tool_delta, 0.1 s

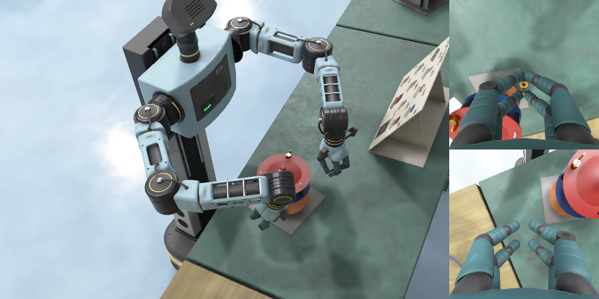R -44 1281 875, -22 94 26, 76 0 65, 13, tips 18 -14 131, 19 15 131, -19 15 131, -19 -15 131. L 172 1342 1080, 0 100 0, 60 0 -80, 0, tips 19 7 131, 19 -7 131, -19 -8 131, -19 6 131. Base. Camera 2292, -9 74 66, 99 13 0

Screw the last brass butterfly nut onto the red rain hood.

R500500500500500500501t500500500i500500500m500500500r500499500 L474495483500500451500t500495498i500509496m500510495r500490495 B500500500
